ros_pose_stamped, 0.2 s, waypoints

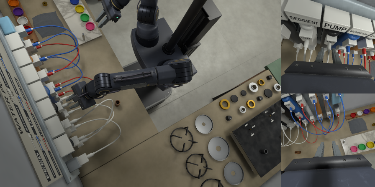R 392 -178 1190, 64 -2 -77, -13 -99 -9, 26. L 682 127 1152, 64 -13 -76, 0 -98 18, 26. Base. Camera 662 384 2087, -29 -16 -94, -86 48 18
right_pose: {position: {x: 0.3925, y: -0.1776, z: 1.1900}, orientation: {x: -0.937, y: 0.076, z: -0.342, w: 0.019}}
right_gripper: {position: 0.0260}
left_pose: {position: {x: 0.6819, y: 0.1270, z: 1.1516}, orientation: {x: 0.937, y: 0.030, z: 0.339, w: 0.083}}
left_gripper: {position: 0.0260}
base: {forward: 0.0000, left: 0.0000, turn_left: 0.000}

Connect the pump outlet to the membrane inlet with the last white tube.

right_pose: {position: {x: 0.3922, y: -0.1775, z: 1.1901}, orientation: {x: -0.937, y: 0.076, z: -0.342, w: 0.019}}
left_pose: {position: {x: 0.6415, y: 0.1428, z: 1.1769}, orientation: {x: 0.937, y: 0.030, z: 0.338, w: 0.083}}
